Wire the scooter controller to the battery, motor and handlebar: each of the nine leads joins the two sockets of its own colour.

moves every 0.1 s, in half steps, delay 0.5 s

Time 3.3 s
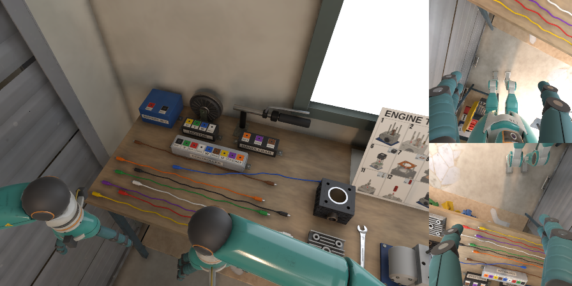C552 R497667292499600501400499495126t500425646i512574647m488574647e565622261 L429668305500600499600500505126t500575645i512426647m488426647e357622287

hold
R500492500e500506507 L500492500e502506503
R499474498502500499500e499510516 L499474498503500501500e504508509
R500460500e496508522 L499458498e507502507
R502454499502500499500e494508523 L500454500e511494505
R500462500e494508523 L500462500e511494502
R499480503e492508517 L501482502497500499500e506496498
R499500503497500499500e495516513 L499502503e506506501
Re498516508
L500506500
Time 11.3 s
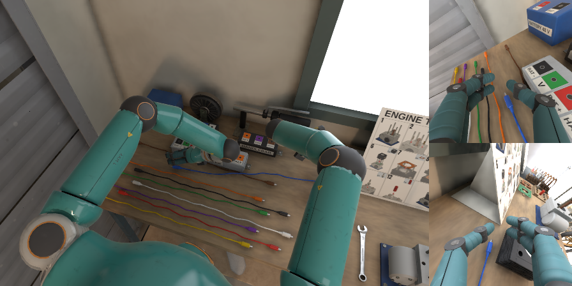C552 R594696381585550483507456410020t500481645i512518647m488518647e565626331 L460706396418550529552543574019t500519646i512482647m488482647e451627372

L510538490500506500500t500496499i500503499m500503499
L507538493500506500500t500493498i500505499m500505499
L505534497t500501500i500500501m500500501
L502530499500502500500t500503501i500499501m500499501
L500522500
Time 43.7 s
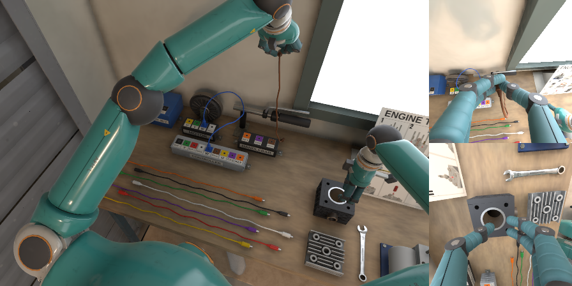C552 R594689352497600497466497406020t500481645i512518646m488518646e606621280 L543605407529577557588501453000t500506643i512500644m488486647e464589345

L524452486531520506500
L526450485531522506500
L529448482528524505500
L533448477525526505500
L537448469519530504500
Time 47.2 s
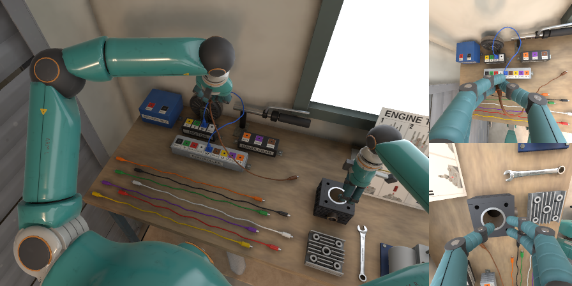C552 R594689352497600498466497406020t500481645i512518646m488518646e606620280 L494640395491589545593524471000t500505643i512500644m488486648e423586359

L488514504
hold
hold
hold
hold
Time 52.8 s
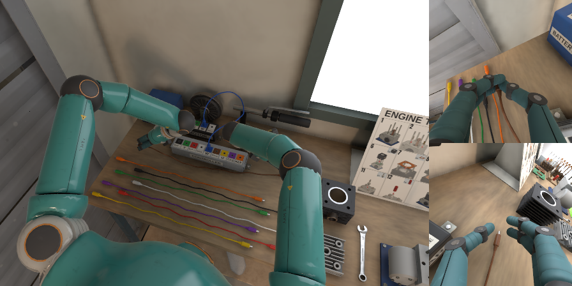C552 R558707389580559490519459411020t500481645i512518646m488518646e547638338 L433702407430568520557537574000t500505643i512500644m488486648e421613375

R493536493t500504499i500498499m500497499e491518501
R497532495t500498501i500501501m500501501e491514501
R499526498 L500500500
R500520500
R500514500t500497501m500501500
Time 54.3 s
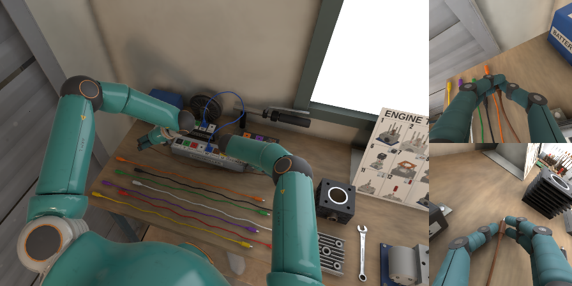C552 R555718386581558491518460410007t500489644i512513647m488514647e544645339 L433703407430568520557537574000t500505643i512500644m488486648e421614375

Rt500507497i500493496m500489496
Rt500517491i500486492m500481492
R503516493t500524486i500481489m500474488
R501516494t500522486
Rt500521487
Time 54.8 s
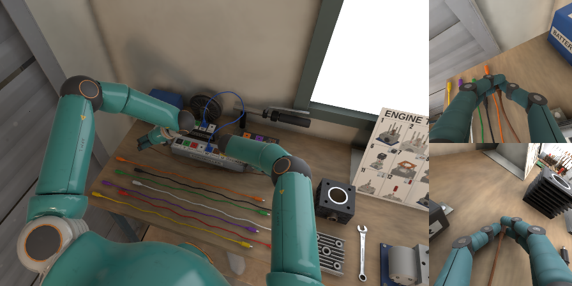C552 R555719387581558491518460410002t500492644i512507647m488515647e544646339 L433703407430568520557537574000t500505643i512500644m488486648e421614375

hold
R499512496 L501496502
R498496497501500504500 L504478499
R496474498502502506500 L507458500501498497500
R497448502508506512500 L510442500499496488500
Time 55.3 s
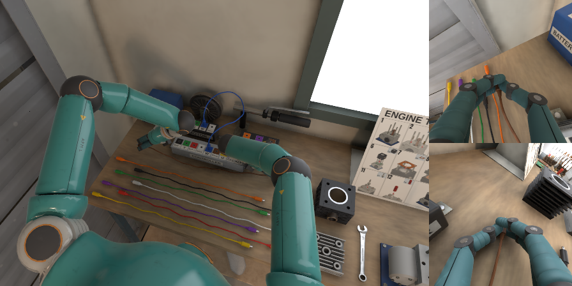C552 R555719386581557490518459410000t500496643i512500643m488515647e544646339 L433703407430568520557537574000t500505643i512500644m488486648e421614375

R496436505514512520500t500515491i500491495m500478490 L510436500498494482500
R497430507514514524500t500510495i500495498m500482493 L511430502499492477500
R501426509515516526500t500506497i500498499m500485494e542440483 L515426504498492472500
R504424512516516527500e540440480 L517422508497492471500
R502426513518516529500m500486495 L520424508498490472500
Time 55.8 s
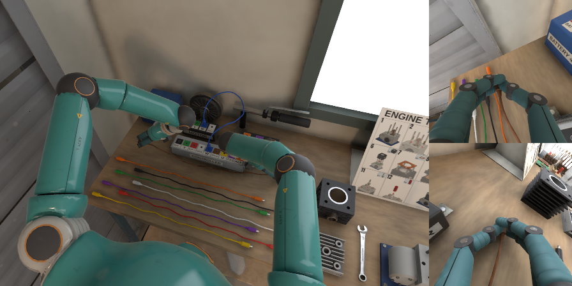C552 R554713386578562490518462409000t500496643i512500643m488515647e547641338 L434695407432571518557535574000t500505643i512500644m488486648e418609373

R505426514518518529500 L522426511498490472500
R507428514516518527500 L526428513496492473500
R509426516516516527500 L529428514496492473500
R507426517516516527500 L532432515498490472500e498482487
R508428519516516527500e523466477 L536434517498490472500
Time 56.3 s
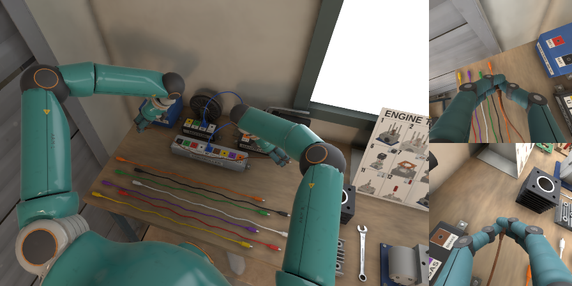C552 R554693389559580492512481403000t500494643i512501644m488514647e558625333 L439674408450586512558522578000t500505643i512500644m488486648e406599367

R511428519516516527500 L544440518498490472500
R512426521518516526500 L553446517498492472500
R513432523516516527500 L559458515498492472500
R514434527516516527500 L566470511498492472500
R513438530516516527500 L571484507498490472500
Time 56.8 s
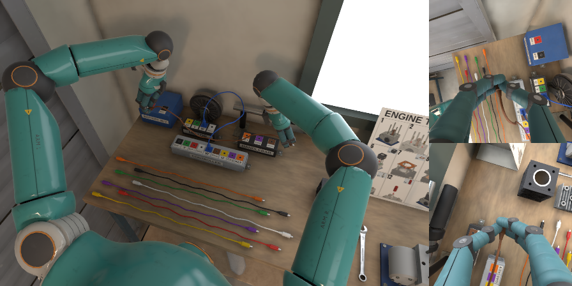C552 R555674394535594498499498400000t500494643i512501644m488514647e567616327 L448656412473596506555510583000t500505643i512500644m488486648e404595364

R508456540518516526500 L572502502498490472500
R501482548518516526500 L571518497498490472500
R492522542516516527500 L568532490498492472500
R488556528516518527500e540532487 L563540486500492471500
R486572519518518526500t500509496i500496498m500485494 L556548483500490471500t500490495i500505498
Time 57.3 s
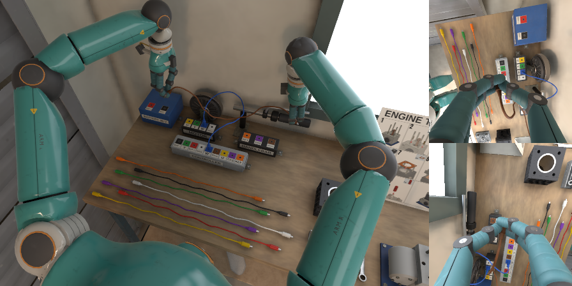C552 R558655401511599510482512402000t500494643i512501644m488514647e570611323 L466645415499600502549498587000t500505643i512500644m488486648e410595365

R484574511518516526500 L551554482498490472500
R484576509518516529500t500508496 L544560482497492471500t500487493i500507496m500518493e471526508
R487576506518516529500t500511495i500495497m500484493 L538564481497492471500t500488494i500506497m500517494e468528507
R488576504516516527500t500514493i500493496m500482492 L531570481498490472500t500487493i500507496m500518493e467534508
R489574502518516526500t500513494 L526572485498492472500t500489494i500506497m500517493e466536507
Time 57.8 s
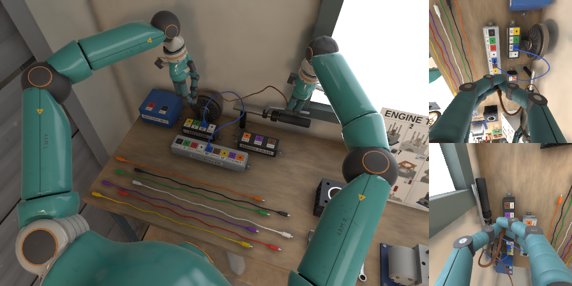C552 R556662411489596526462521410000t500494643i512501644m488514647e576618322 L484654412525597502539489591000t500505643i512500644m488486648e409600368

R494572502515512521500t500509495i500496498m500484493 L518572488499494477500t500488493m500518492
R496564501511508516500t500507497i500497499m500486494 L512566489500494483500t500489494m500517493
R496556501 L507558493t500492496i500503498m500514494
R498546501502502503500e502518499 L502546496501500497500
R498526501t500509496 L501526497
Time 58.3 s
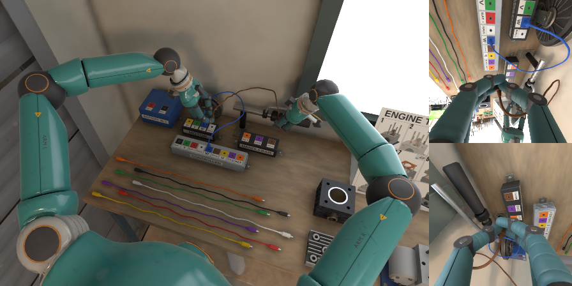C552 R552682413471585545443522421000t500495643i512501643m488514647e589632314 L495672407549587502527483595000t500505643i512500644m488486648e401608370

Li500504498
hold
hold
hold
hold
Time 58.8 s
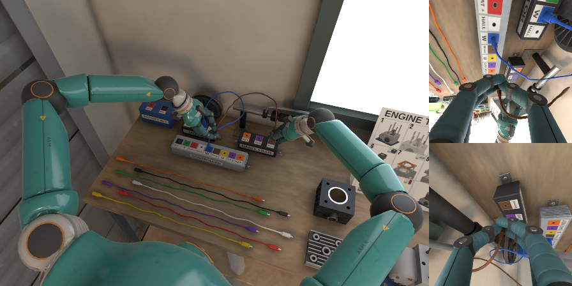C552 R551695413466579551438522424000t500494644i512501644m488514647e592640312 L497685405555583503523481595000t500505643i512500644m488486648e399614372

R501498502
hold
hold
hold
hold
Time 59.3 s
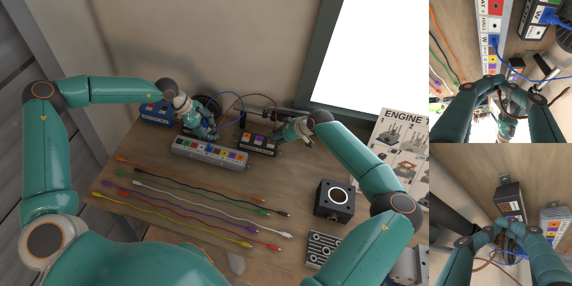C552 R551695413466580550438522424000t500494644i512501644m488514647e592640312 L496685405555583503524481595000t500505643i512500644m488486648e399614372

Li500488502m500515494
hold
Li500488502
Li500487502
hold
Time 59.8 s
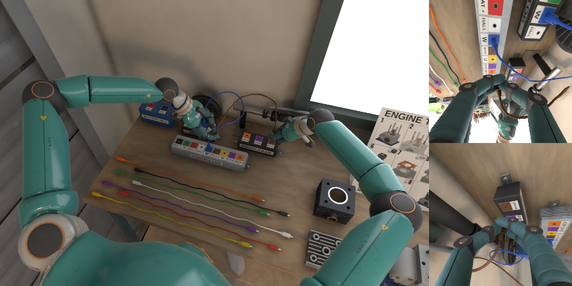C552 R551695414466580550438522424000t500494644i512501644m488514647e592640312 L496685405555583503524481595000t500505643i512500644m488486648e399614372

hold
hold
hold
hold
L500520500
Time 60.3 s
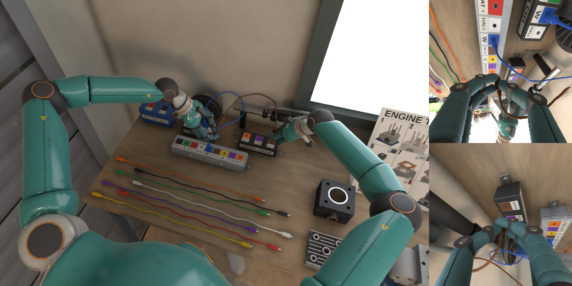C552 R551695413466580550438522424000t500494644i512501644m488514647e592640312 L497685405555583503524481595003t500505643i512483647m488486648e399614372

L500538500
L500546500
L501544502
L501536502
L500526500
L500514500
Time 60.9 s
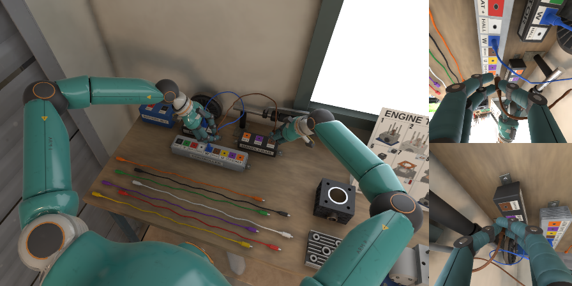C552 R551695413466580550438522424000t500494644i512501644m488514647e592640312 L497689405555583503524481595004t500505643i512480647m488486648e400616373

hold
hold
hold
Li500508500
hold
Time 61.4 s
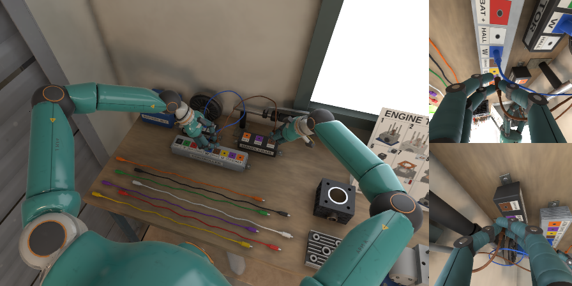C552 R551695413466580550438522424000t500494644i512501644m488514647e592640312 L497698405555583503524481595004t500505643i512480647m488486648e401620374

hold
hold
hold
hold
hold
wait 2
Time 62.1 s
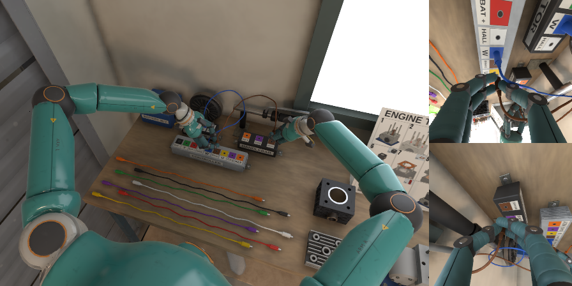C552 R551695413466580550438522424000t500494644i512501644m488514647e592640312 L497698405555583503524481595001t500505643i512488647m488486648e401620374

R499510503499500498500 L497510502496500498500
R499520503 L495520503494500495500
R499526503499500498500 L494526502
R501522502 L497524499
R500518500 L499520498
R500516500 L500518500
R498516501 L500518500
R498516501 L499518498
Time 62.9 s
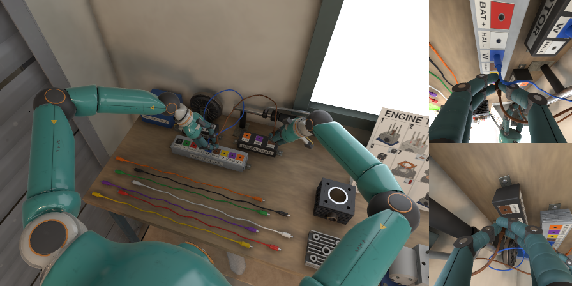C552 R551698414467580550439522424000t500494644i512501644m488514647e591642313 L496701406557582501523483596001t500505643i512488647m488486648e400624375

R500512500t500511495i500495498m500485494 L497514499
Rt500513493i500493496m500483493
Rt500516492i500491496m500481492
Rt500518489i500490494m500479490
Rt500522487i500487492m500475488 L499510498
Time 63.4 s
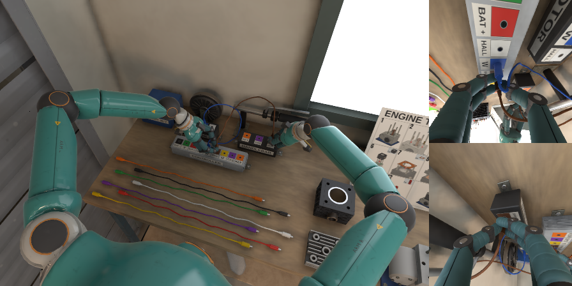C552 R551702414467580550439522424000t500494644i512501644m488514647e591644313 L496705406558582501523482596001t500505643i512488647m488486648e401626375

R502514499t500522486i500486492m500474488 L499514498
R502518499 L497518499
R503518501i500487493
Rt500521487
hold
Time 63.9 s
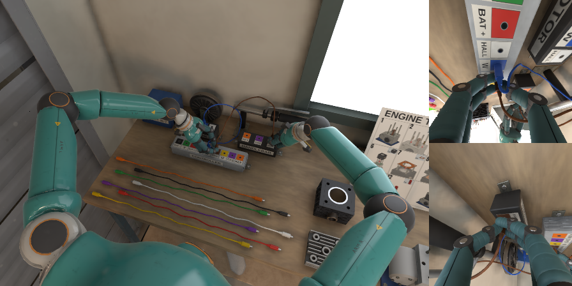C552 R551703414467580550439522424000t500495643i512499643m488514647e591644313 L496705406558582501523482596001t500505643i512488647m488486648e401626376

hold
R502510499t500511495i500494497m500486495 L498510501t500515504i500495500m500497499
R502506499t500501500i500499500m500499500 L498504501t500518504
R501504502t500499500i500501500m500501500 L500502500t500518503m500496498
R500502500t500498500i500502500m500503500 L501496502t500509501m500497499
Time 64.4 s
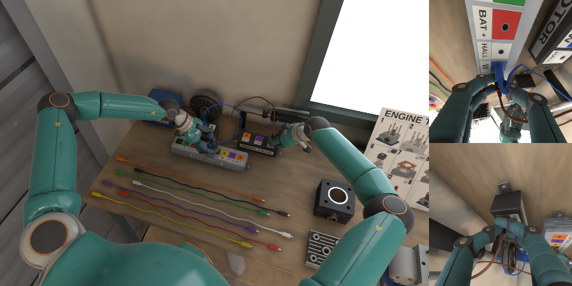C552 R551703414467580551438523424000t500496643i512499643m488514647e591645313 L496706406558581501523482596001t500505643i512488647m488486648e401627376

R499494498499500496500t500497499i500503499m500503499 L502488499504500502500t500499499i500496500m500499500
R496484498501500494500t500494500i500510501m500505499 L502482496507498503500t500495499
R494480499502500496500t500492501i500512502m500503499 L502480496509498503500i500499500e510460493
R496482498502500496500t500493502i500512503m500499500 L502482496508500504500e513462494
Rt500495502i500508502m500497500 L502488496505500504500i500501500m500501500e508482497
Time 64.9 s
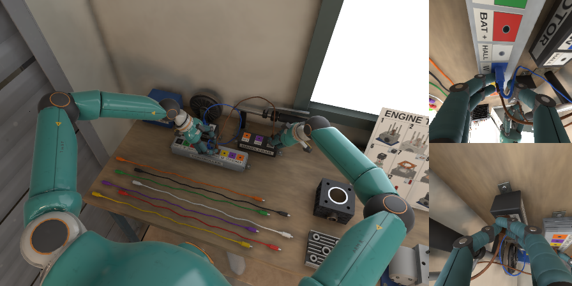C552 R551703414467580550439522424000t500493643i512501644m488516648e591645313 L496706405557582501523483596021t500523646i512485646m488483646e401626376

R500498500499500498500t500497501
Rt500498501i500503501
hold
Rt500503500i500497500m500496500 Lt500496500i500504500m500503500
R498502501t500505500i500495500m500495500 L501504504t500495500i500505500m500504500
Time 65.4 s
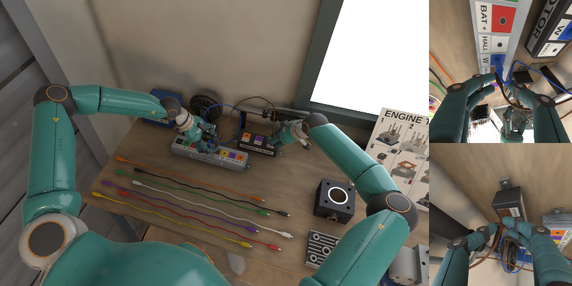C552 R551699414470581551440526425014t500485645i512514646m488518647e591641313 L496702405555584507523477595018t500518645i512483647m488483646e402619374

R498502504t500505500m500495500 L500506507501502502500m500504500
Rt500505500i500495500m500495500 L501504504t500495500i500505500m500504500
Rt500505500i500495500m500495500 Lt500495500i500505500m500504500
Rt500505500i500495500m500495500 Li500505500m500504500
Rt500505500i500495500m500495500 Lt500495500i500505500m500505500
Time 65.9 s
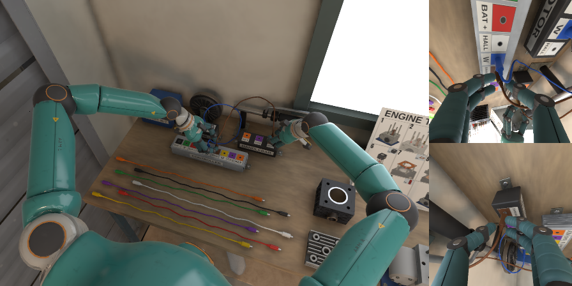C552 R551699414471581551440525424011t500485645i512514646m488514647e591641313 L496702405555584507523477595012t500515645i512486647m488485646e402619374

R500502500t500501500i500499500m500499500 L501504497t500495500i500505500m500505500
R502504499t500510495i500492497m500491496e501496497 L502506496t500497499i500503499m500503499
R503508498t500519490i500485493m500484493e502498496 L501508497t500489494i500508496m500509496
R502512499t500522488i500484492m500482491e501502497 L499512498t500481488i500513492m500516491
R501518497500500500500t500518491i500490495m500484493e502508499 L499518498t500477486i500517491m500520490
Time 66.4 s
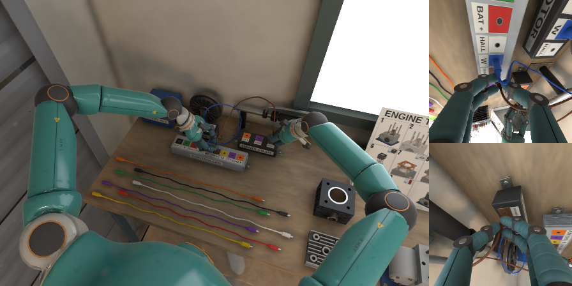C552 R550699414471581551440525424000t500491646i512507647m488509647e591642314 L496702405554584507524477594001t500509645i512492647m488490647e403619374

R503522498t500519490i500490495m500482492e502508499 L497522499i500514493
R503528498t500521488i500489494m500480491 L494526502t500480489
R503534498t500522487i500488493m500480490 L494532502
R503538498 L494534502
R503536498 L496534501
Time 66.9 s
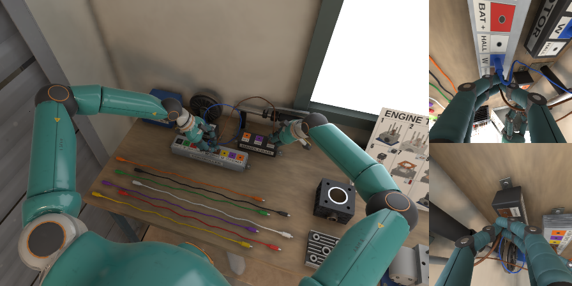C552 R550699414470580552439526425000t500495645i512500644m488508647e591641313 L497703405555583507524476594000t500505643i512499644m488491646e403620375

L494536502
hold
hold
R503520498t500518489i500491495m500482491 L496520501t500483491i500509495m500517492
R503508498t500506496i500501499m500492496 L496508501t500494497i500499499m500508496
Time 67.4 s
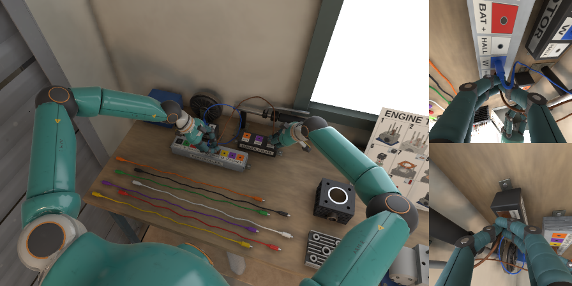C552 R551701414470579553439527425000t500495644i512500644m488508647e591643313 L497704405556582508524475594000t500504643i512500644m488491646e403621375

R503504501t500492500i500512502m500504499 L496504501t500508501i500488502m500496499
R502502499t500487502i500516503m500508500 L496504501t500513502i500484503m500493500
R500498500t500487502m500509500 L500500500t500514503m500492501
R498492504 L504494502t500511502m500492501
Rt500497500m500503500 L504494502t500504501m500497501
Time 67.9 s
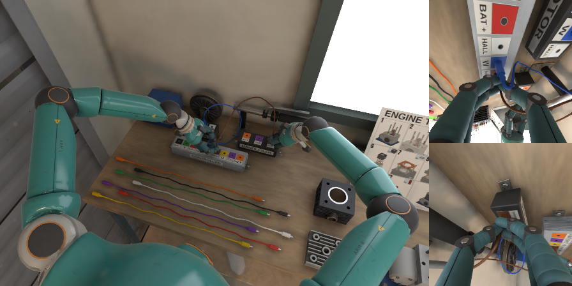C552 R551701414470580552439526425000t500495644i512501644m488508647e591642313 L496704405555583507524476594000t500505643i512499644m488491647e403621375

Lt500499500
Rt500501500m500499500 Lt500498500m500501500
hold
hold
hold
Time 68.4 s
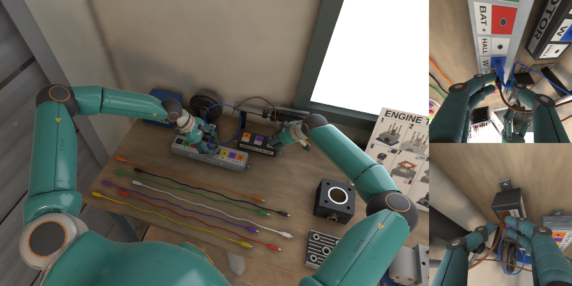C552 R551700414470581551440526425018t500481645i512516647m488517646e591642313 L496704405554584507524477594019t500520646i512484647m488482647e403620375

hold
R500504500
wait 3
R502488496t500499500i500502500m500502500 L492484498t500501500i500498500m500499500
R503474491 L482466498
R505462487497496495500 L473452499502502506500
R505460482490494490500t500499500 L463450499500504514500
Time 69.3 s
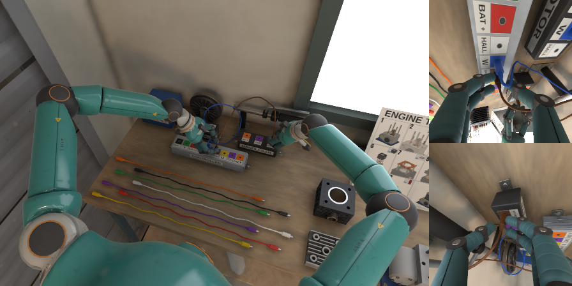C552 R551700414471581551440526425017t500482645i512516647m488516646e591642313 L497704405554584507524477594017t500518646i512484647m488483647e403620375

R504456481483492482500e485456513 L455448502500506522500
R500458478479490476500e475448520 L448454502502506530500
R496458473476488473500 L443460503501506533500
R495464467476488473500 L440468500499508534500
R492468464476488473500 L437472500501508536500e505468487
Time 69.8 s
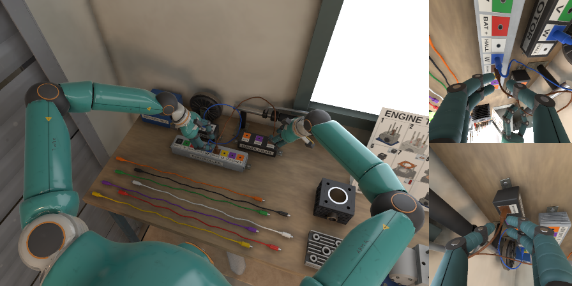C552 R552693411472583548442525422020t500481645i512518647m488518646e592637312 L491694405550586507527477594019t500519646i512482647m488482647e398615372

R487474460476488473500 L437478500502508535500e508468487
R485480457476488473500 L435484501502508535500
R482488456476488473500 L432490500502508535500
R482498456476488473500 L432494500501508533500
R479502456476488473500 L432498500501508533500
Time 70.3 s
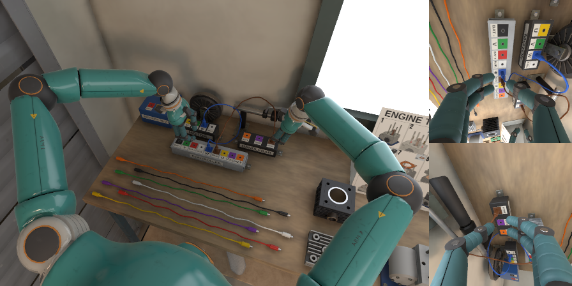C552 R551683403490596527457520412020t500481645i512518647m488518646e585625317 L474684405523597506539486591019t500519646i512482647m488482647e398606368

R478506457476488473500 L432502500501508536500
R478512457476488473500e461490522 L431508499501508536500
R479516459477488474500e460492523 L434512499502508535500
R479520459477488474500e458498524 L433514498502508535500
R478524461476488473500 L433518498501508533500e497512507
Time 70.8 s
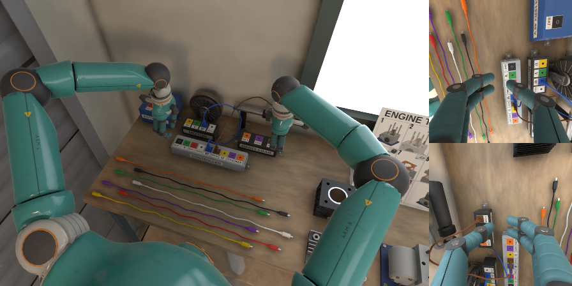C552 R547680390514599505471509405020t500481645i512518647m488518646e577619322 L455681406492599507548497588019t500519646i512482647m488482647e398601365

R479530463476488473500 L434524499501508533500e495522511
R479534466476488473500e448514526 L434530499502508535500e496528512
R480534468477488474500e437502524 L438530499502508535500e501524512
R482536471477488474500e428498523 L440534498501508533500e506522513
R484540473477490474500e421502523 L443540498501508533500e514524517
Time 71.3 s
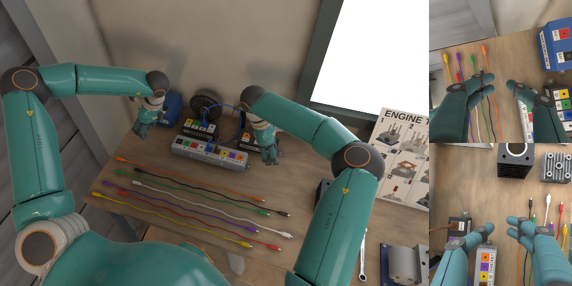C552 R541685378539591488483494402020t500481645i512518647m488518646e566617328 L436684406461592511554513583019t500519646i512482647m488482647e398601365

R486546476476490473500e420518521 L444548497502506535500e512540521
R488544479477488474500e429534520 L450550498504508534500e518546522
R490544482479488476500 L458552500502508530500e523544523
R491538487482490478500 L468548500502506528500
R495536489485492481500 L477546499501504523500
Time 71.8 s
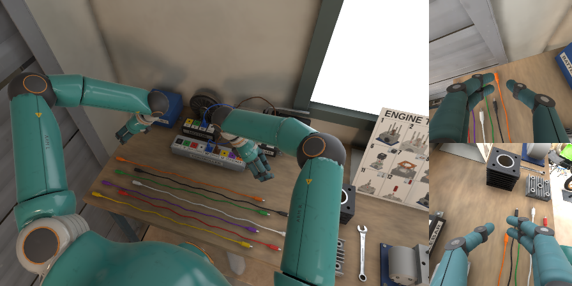C552 R537695369562574475490475404020t500481645i512518647m488518646e548619335 L418692406436575516553529580019t500519646i512482647m488482647e399608369

R497526495488494486500 L486534500500504517500
R498516497493496493500 L493520500500504510500
hold
hold
R500502500
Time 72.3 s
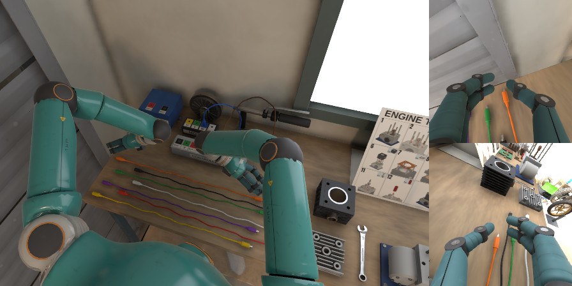C552 R535705365579554470492460409020t500481645i512518647m488518646e533631340 L407705406419554522549541577019t500519646i512482647m488482647e406619375

R500504500i500499500 L502502499t500498500i500501500m500501500
R492510498t500504499i500496499m500497499 L507510493t500495498i500504499m500504499
R485520496t500502500i500498500m500498500 L513520486t500499500i500501500m500501500
R484530494t500506498i500496498m500496499 L513528486i500501500m500501500
R487536495500498500500t500500501i500500501m500499500 L511534488502500499500
